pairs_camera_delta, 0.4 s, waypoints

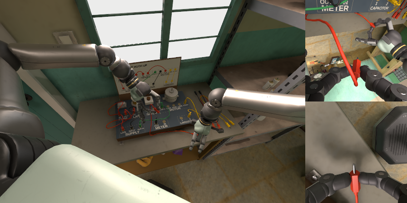R 253 198 692, -2 69 72, -33 68 -66, 8, tips 0 -16 129, 23 87 140, 0 10 131, -23 90 139. L 13 35 565, 61 73 30, 79 -60 -15, 5, tips 0 12 144, 23 -78 145, 0 -11 146, -23 -77 145. Base. Head 22 50. Camera 682, 0 -64 -77

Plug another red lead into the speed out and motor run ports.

R: position x=+0 y=-5 z=-6 rotation rx=+0.0 ry=+0.1 rz=+0.2 grip=-8 thumb thumb_x=+0 thumb_y=+4 thumb_z=-2 index index_x=+0 index_y=+1 index_z=-1 middle middle_x=+0 middle_y=-5 middle_z=-3 ring ring_x=+0 ring_y=-1 ring_z=+0 | L: position x=+0 y=-4 z=+5 rotation rx=+0.2 ry=-2.1 rz=+1.4 grip=-5 thumb thumb_x=+0 thumb_y=-25 thumb_z=-14 index index_x=+0 index_y=+0 index_z=+0 middle middle_x=+0 middle_y=+40 middle_z=-29 ring ring_x=+0 ring_y=+0 ring_z=+0 | base forward=+0 left=+0 turn_left=+0.0 | head pan=-0.4 tilt=+0.0
